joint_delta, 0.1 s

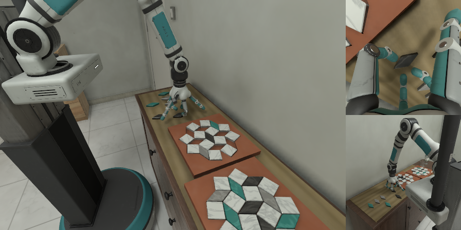R joints -14 48 109 0 23 -94, 530 114 841, -1 0 -100, -30 96 0, 42, tips 0 -32 135, 110 -36 132, 16 22 132, -16 22 132, -112 -37 130. Torso joints 779. Base. Camera 486 -600 1315, 0 82 -57, 100 -4 -6

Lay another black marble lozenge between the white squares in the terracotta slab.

R498512501511487487499t500502498i502499498m499500500r500499500l499499499 B500500500
